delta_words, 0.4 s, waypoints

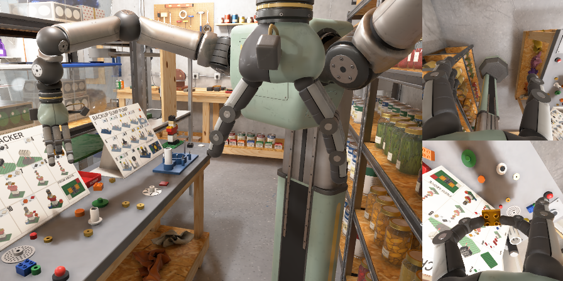R -442 268 876, -1 100 1, 52 2 -85, 25, tips 0 -23 129, 23 84 143, 0 19 131, -23 78 145. L 76 109 361, 0 100 1, -92 -1 40, 126, tips 0 76 145, 23 -74 147, 0 -74 147, -23 -74 147. Base. Camera 502, 0 25 97, 100 -1 0

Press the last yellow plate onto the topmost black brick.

R left 3 down 2 away 9 tipnear 1 close 15t500509496i500505496m500486493r500500500 L left 4 up 5 away 10 tipnear 1 B457425396
